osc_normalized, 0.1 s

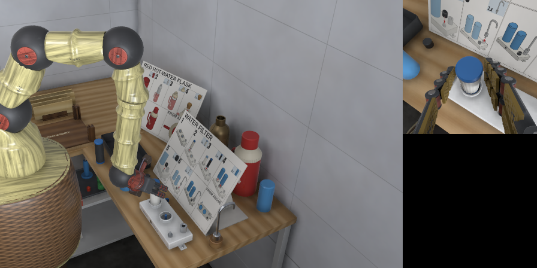R 467 -11 102, 53 45 -72, 65 -76 0, 52. Camera 85 -1185 1156, 36 76 -55, 92 -39 5

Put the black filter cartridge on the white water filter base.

[0.000, 0.000, 0.000, 0.000, 0.000, 0.000, 0.18]
